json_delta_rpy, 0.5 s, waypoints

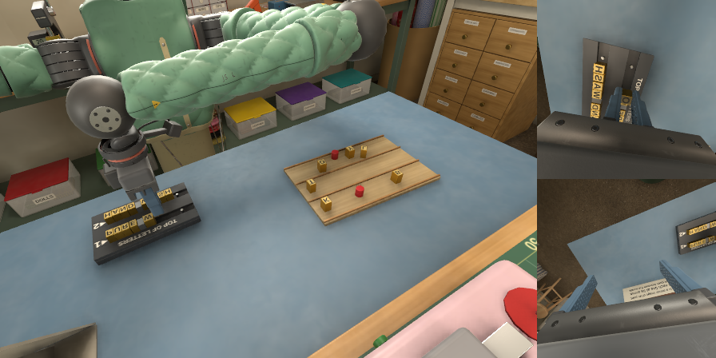R 632 -409 273, 0 0 -100, 0 100 0, 110. L 680 -64 61, -1 1 -100, 99 12 -1, 17. Camera 1119 37 442, -72 22 -66, 36 93 -8

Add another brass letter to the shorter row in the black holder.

{"right": {"position": {"x": 0.0, "y": -0.1, "z": -0.1}}, "left": {"position": {"x": 0.4, "y": -0.5, "z": -21.0}, "rotation": {"roll": 0.0, "pitch": 0.1, "yaw": 0.4}, "grip": 0.09}}
